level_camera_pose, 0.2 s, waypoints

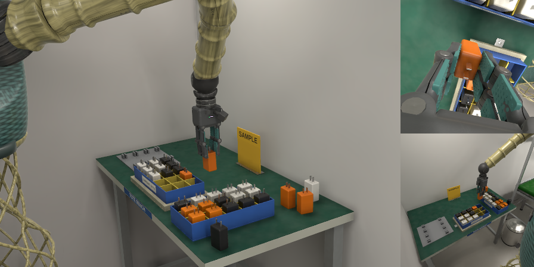R 1 503 1457, 1 100 1, -89 1 -46, 29. Base. Camera 674, -2 29 96, 100 5 0
R500626614501600501411501454029 B500500500

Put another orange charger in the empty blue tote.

R485626619500600501412500453018
